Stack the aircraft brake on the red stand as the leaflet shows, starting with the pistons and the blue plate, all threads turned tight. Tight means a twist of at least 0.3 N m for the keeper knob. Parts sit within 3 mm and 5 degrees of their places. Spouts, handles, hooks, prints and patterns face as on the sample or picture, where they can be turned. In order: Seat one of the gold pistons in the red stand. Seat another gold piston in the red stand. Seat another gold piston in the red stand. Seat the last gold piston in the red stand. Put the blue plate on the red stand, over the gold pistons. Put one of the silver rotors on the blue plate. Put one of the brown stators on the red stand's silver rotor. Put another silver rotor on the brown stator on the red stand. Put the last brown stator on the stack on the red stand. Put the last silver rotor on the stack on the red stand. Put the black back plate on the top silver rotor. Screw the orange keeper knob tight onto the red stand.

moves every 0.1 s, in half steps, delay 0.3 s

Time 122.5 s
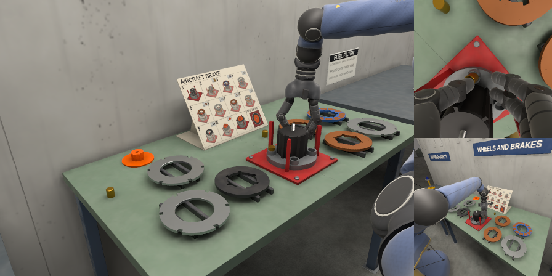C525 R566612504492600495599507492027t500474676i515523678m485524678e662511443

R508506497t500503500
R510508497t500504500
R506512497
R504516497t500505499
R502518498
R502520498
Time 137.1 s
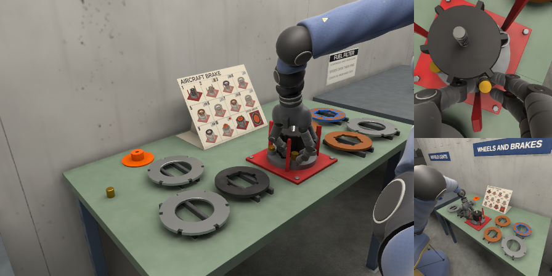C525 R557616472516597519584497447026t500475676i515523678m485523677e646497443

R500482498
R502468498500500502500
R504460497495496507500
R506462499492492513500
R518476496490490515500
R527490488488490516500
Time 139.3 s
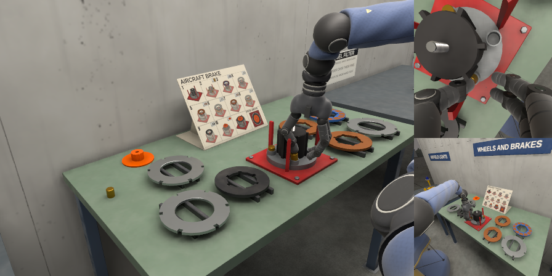C525 R563612470496600507589507456027t500474677i515523678m485524678e672511433

R504514497t500504500
R502518498
R502520498t500505499
R504520497t500505499
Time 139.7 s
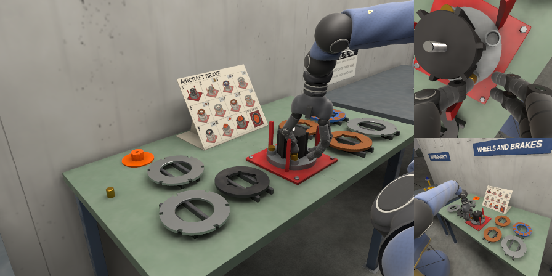C525 R564612469495600508589508456028t500473677i515523678m485524678e673512433

R502520498t500505499
R501520496
Rt500504500
R503518496
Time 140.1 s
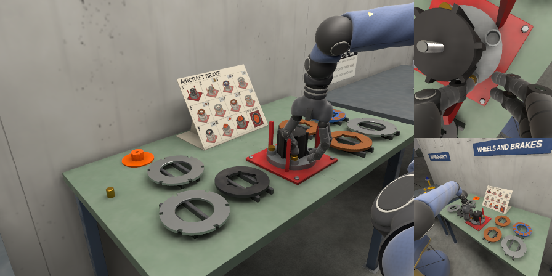C525 R564614469494600508589508456026t500475677i515523678m485524678e673513434

hold
hold
R503508496
R503498496
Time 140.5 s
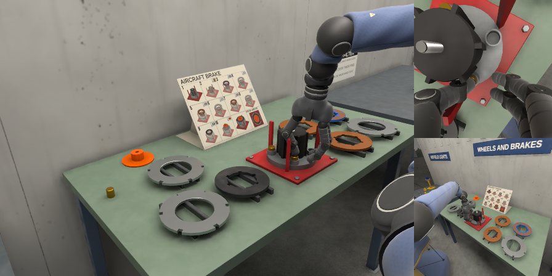C525 R563614469494599508589509456026t500475676i515523678m485524678e674514433

R502490498t500505500
R498482498
R486484504495502495500t500499500
R473492510491502493500t500497500
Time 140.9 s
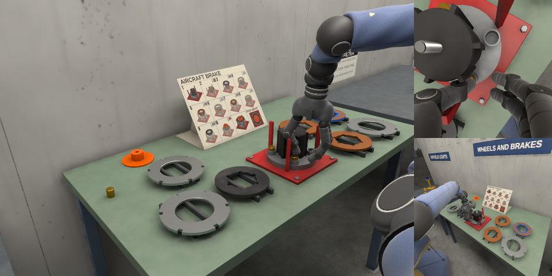C525 R564614469495600508589508456024t500477676i515523678m485523678e674513433

R468502514489502493500
R470506514491502495500t500498500
R483512508
R494516501498500500500t500499500
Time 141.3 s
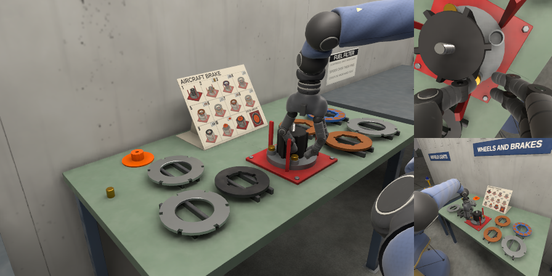C525 R560612471499600503589502455024t500477677i515523678m485523678e668510436

R502516498
R502512498t500499500
R500506498
hold
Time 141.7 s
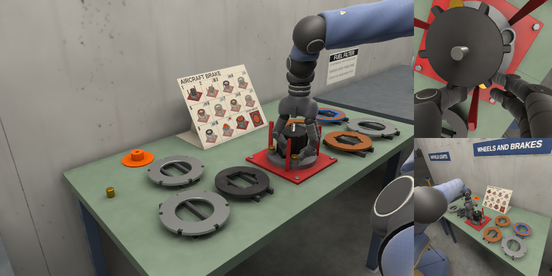C525 R557615473500600499589499454025t500476677i515523678m485523678e662509443

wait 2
Rt500505500i500496500m500494499
Rm500494500
Rt500505500
Rt500505500i500496500m500495500
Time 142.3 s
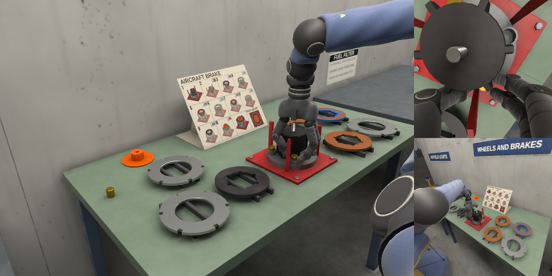C525 R557616473500600499589500454026t500475677i515523678m485523678e662511443

Rt500505500i500496501m500495500
Rt500500499m500494500
Rt500499499i500496500m500500499
Ri500494499m500500499
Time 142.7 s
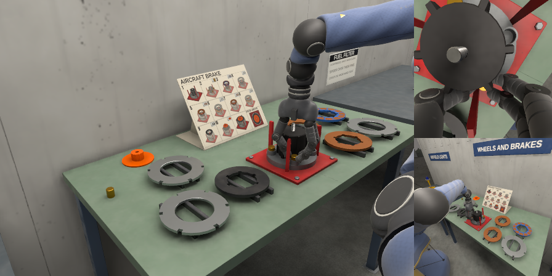C525 R557616473500600499589499454017t500480677i515520678m485518678e662511444

Ri500494500
Ri500499500m500499500
Rt500505498i500497498m500495498
R500498498t500510496i500493496m500491497
R500496498t500509497i500493497m500492498
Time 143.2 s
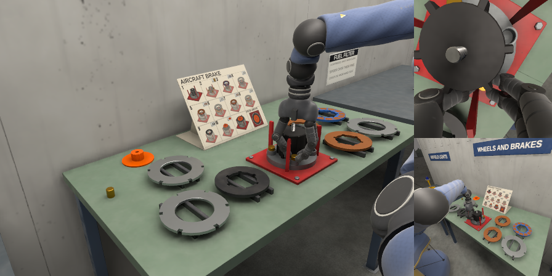C525 R557617472500600499589499454013t500479676i515515678m485516678e662511443

R500494498
R500492498
Rm500493497
Rt500509497i500492497m500492497
Rt500510496i500491496m500491496
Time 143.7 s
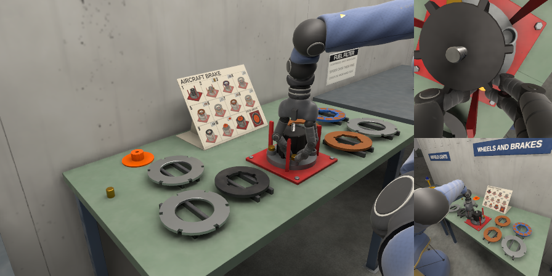C525 R557616472500600499589499454011t500481676i515514678m485514678e662510443

Rt500511496i500490496m500490496
R500496498t500506498i500495498m500495498
Rt500499500i500501500m500500501
Rt500498500i500502500m500502500
R500498498t500497500i500503500m500503500
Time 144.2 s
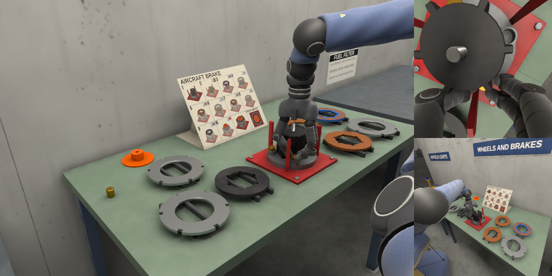C525 R557616472500600499589499454010t500482676i515514678m485514678e662510443

Rt500496500i500504500m500504499
Rt500494500i500507500m500508499
Rt500493501m500506500
Rt500494501
R500478498t500495501
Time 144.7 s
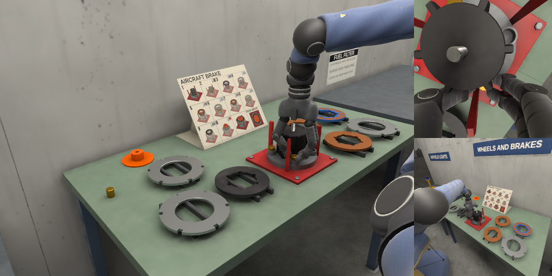C525 R557616472500600499589500454017t500478676i515518678m485518678e662510443

R500444498
R489416495500502500500
R473406491500506500500t500501500e472452473
R444422485496508501500t500504500e453458496
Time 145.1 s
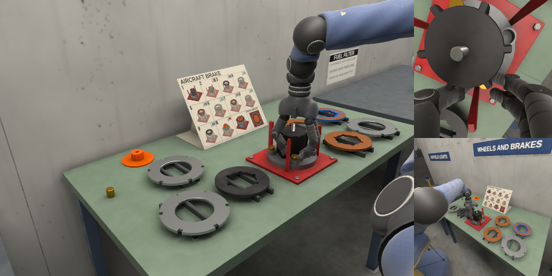C525 R557613473500600499589499454029t500471677i515523678m485523678e662510443

R415452481494512503500t500505500e437474526
R396482479494516503500
R392500478494516503500
R390508476495516505500
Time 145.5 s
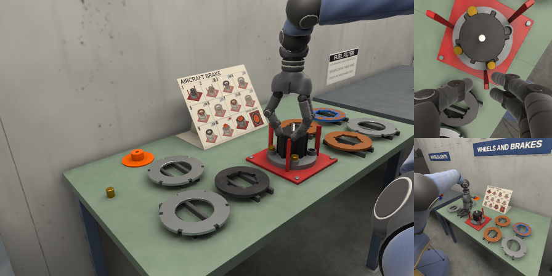C525 R549596470500600498587499450028t500473677i515523678m485523678e656500438

R390510474495516507500
R392510476495518507500
R392508476495518507500
R392508474495516507500
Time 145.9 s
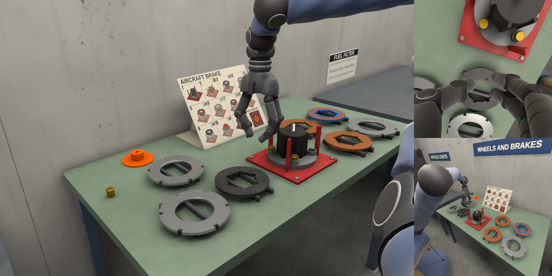C525 R525596466498600495580498440025t500475677i515523678m485523678e638497448

R392508476495516507500
R392508476495516507500
R392508476495516509500
R394508476497518508500
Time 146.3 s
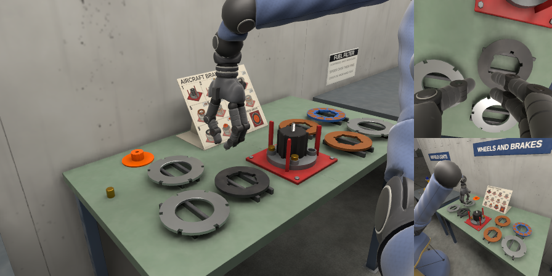C525 R504598462495600492573498432025t500475677i515523678m485523678e619496457

R394508476497518508500
R392508474495516509500
R392508474495516507500
R392508476497516506500
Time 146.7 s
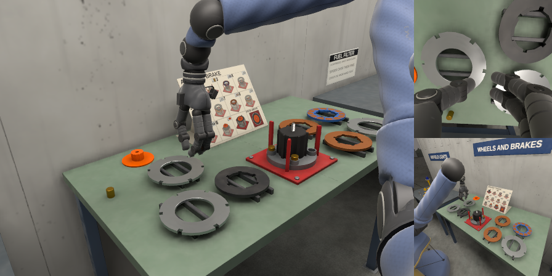C525 R478601457490599491563499422025t500475677i515523678m485523678e600495461

R392508476497518508500
R392508476497518508500
R392510476497516508500
R398514477497516508500e421534516
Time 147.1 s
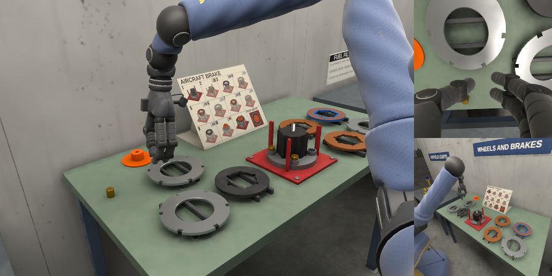C525 R454603452486598489553498415025t500475677i515523678m485523678e580494462

R408522478497516508500e427566542
R431532485497514508500e444572548
R459540491499510506500e464552535
R481530494
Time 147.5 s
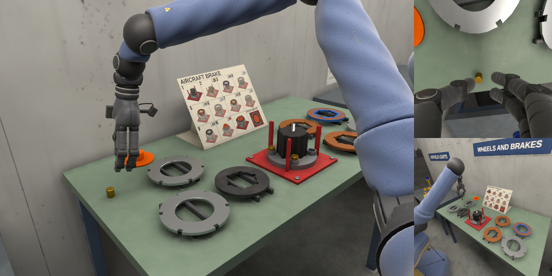C525 R434605448481598490544499410025t500475677i515523678m485523678e561496462

R496512497501502504500
hold
hold
hold
